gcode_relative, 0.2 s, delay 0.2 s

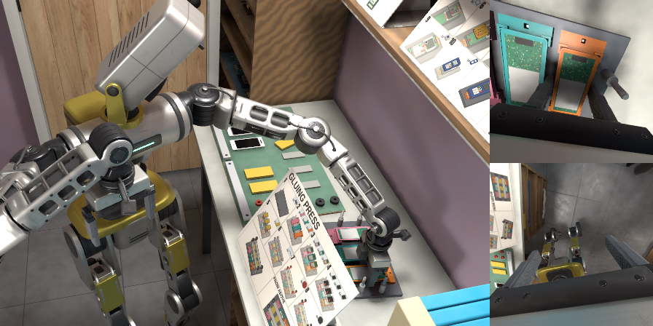R 307 -149 419, 0 0 -100, 0 -100 0, 110. L 527 447 31, 0 -1 -100, 84 -54 0, 59. Base. Camera 978 -427 1211, -57 49 -66, 62 78 5

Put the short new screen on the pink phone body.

T2 G91 G1 X0.2 Y-0.4 Z36.2
